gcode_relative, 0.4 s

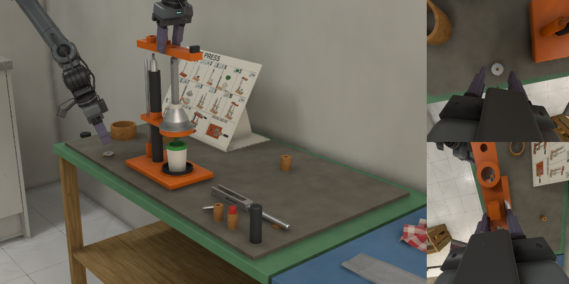R 435 -6 1159, 0 26 -96, 100 0 0, 38. L 353 253 847, 32 -11 -94, -34 -94 0, 50. Base. Camera -472 -1411 1467, 57 75 -33, 80 -60 -1

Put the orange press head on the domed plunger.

T1 G91 G1 X-0.2 Y0.1 Z-17.7 A0.0 B0.0 C0.0 S0.0
